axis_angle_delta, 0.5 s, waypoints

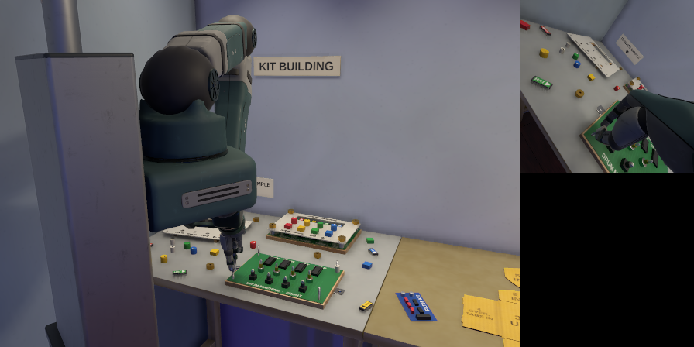R 282 228 57, 0 0 -100, 73 68 0, 0, tips 16 36 124, 16 58 126, 7 44 63. Base. Camera -223 -601 550, 56 79 -26, 81 -59 -1

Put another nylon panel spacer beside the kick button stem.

position: 0.0 0.0 -1.4; rotation: 0.54 0.55 0.63 0.1; gripper: 0.0; thumb: 0.1 1.0 -0.3; index: 0.1 -1.0 -0.3; middle: 0.0 0.0 0.0
base: 0.0 0.0 0.0
